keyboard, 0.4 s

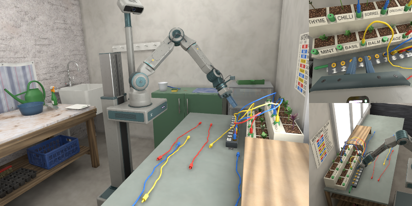R 475 328 1201, 48 80 -37, -53 -7 -84, 24. Base. Camera 472, -1 23 97, 100 6 0

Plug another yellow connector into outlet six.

> a42 r3 w8 k1 q10 j12
